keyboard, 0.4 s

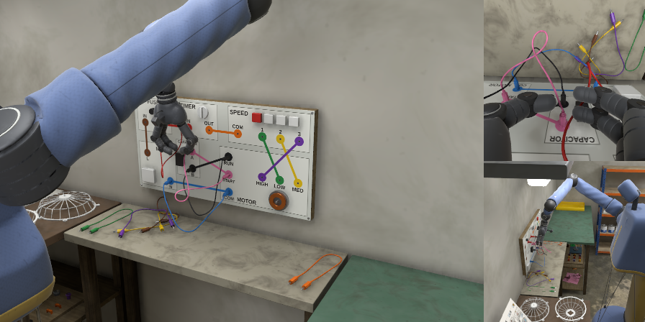R -207 430 1492, 11 98 19, -86 0 51, 22, tips 0 -23 159, 15 21 160, -15 22 161. Base. Camera 1526, 0 29 96, 100 1 0

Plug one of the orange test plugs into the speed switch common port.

> d4 r9 s74 k5 q17 j2 x2 middle 0 -1 -1
